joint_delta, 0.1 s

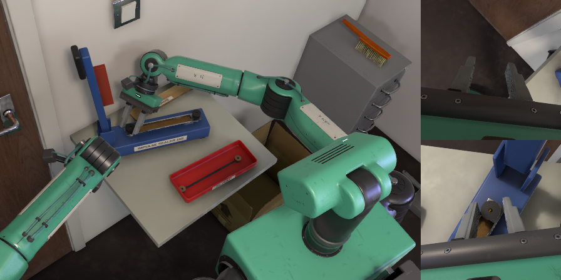R joints 81 5 -81 52 -67 80 -75, 683 100 92, -28 52 -81, 88 47 0, 36. L joints 102 64 -96 127 73 -98 -75, 511 345 177, 30 29 -91, 69 -72 0, 46. Torso joints 564. Base. Camera -94 466 1216, 45 -40 -80, -53 -84 12

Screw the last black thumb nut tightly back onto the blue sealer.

R501493500486501515471500 L500499500500500499501500 B500500500
